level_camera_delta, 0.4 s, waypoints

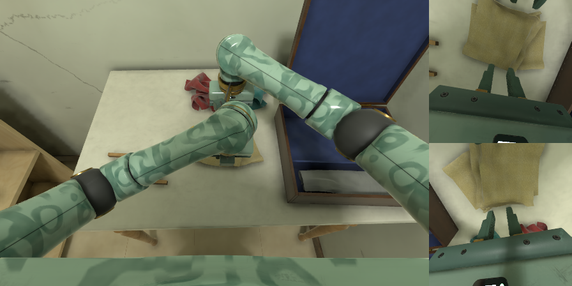R 43 481 390, 0 100 -1, -100 0 1, 24. L 28 492 269, -1 96 27, 100 1 -2, 26. Base. Head 0 58. Camera 566, 0 85 53, 100 0 0

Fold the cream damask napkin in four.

R534503509500542499500 L451500520479547506497 B500500500
